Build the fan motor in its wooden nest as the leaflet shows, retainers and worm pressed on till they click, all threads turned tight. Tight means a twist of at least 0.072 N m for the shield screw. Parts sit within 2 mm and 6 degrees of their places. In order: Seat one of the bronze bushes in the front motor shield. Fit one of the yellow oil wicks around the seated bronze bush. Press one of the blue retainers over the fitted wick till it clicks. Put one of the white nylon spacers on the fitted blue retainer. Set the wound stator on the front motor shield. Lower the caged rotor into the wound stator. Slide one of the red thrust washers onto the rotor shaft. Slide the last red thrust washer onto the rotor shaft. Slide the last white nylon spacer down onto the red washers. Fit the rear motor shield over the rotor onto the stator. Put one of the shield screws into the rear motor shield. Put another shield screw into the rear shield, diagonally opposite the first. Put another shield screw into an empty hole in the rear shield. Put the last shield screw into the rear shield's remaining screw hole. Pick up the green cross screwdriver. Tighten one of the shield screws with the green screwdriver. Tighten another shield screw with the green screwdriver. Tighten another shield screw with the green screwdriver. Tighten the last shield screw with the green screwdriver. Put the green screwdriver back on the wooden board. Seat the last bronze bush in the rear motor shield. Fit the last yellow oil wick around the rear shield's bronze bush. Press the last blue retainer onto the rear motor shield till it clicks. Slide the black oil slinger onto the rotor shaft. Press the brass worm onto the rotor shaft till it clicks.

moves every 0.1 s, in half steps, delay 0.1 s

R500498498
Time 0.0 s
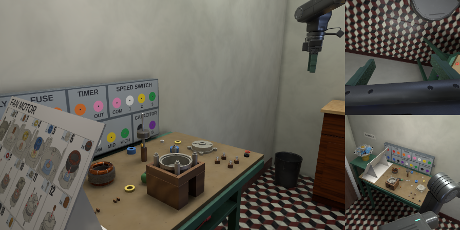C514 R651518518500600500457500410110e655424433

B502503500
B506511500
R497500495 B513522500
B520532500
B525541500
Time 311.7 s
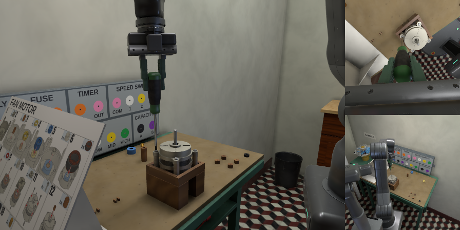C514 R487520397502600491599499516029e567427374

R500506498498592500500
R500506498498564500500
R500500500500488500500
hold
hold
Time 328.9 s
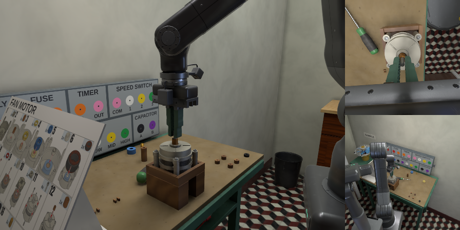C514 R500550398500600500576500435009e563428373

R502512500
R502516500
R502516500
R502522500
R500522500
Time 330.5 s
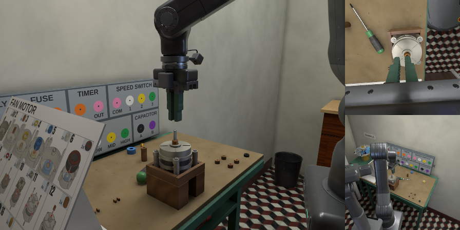C514 R500540404500600500576500435009e569427374

R505538600
R506542604
R506544604
R507546602
R507544602
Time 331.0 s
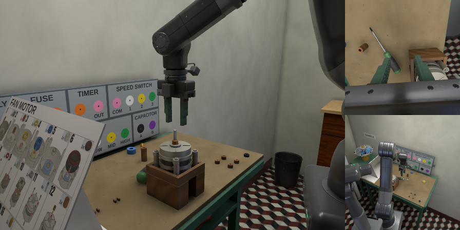C514 R501551431500600499576499435047e559432387

R507544602
R507544602
R505544602
R505544602
R507544602
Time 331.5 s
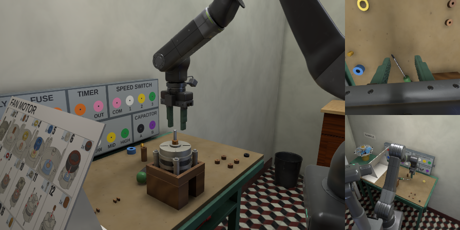C514 R502563459500600500576499435047e549443405

R507544602
R505544600
R506542594
R505538585
R503528565
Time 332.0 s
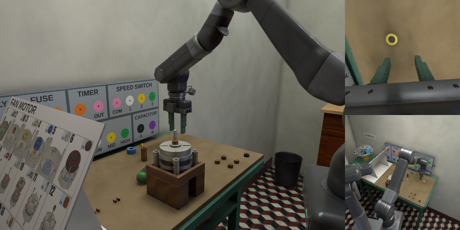C514 R503575486500600500576499435047e544458424

R503516541
R502506518
hold
hold
hold
hold
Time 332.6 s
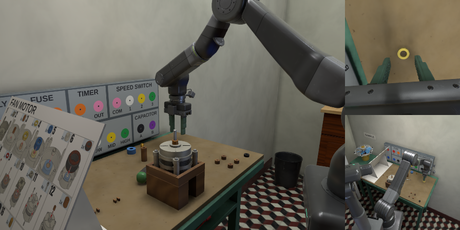C514 R504579494500600500576500435047e543465430

hold
R501498496
hold
R501498496
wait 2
R503508496
R503522496
R503536496
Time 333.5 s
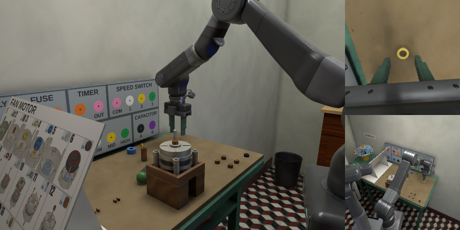C514 R504580493500600500576500435047e543465430

R502542498500502502500
R502536498
R502524498
R501510496
hold
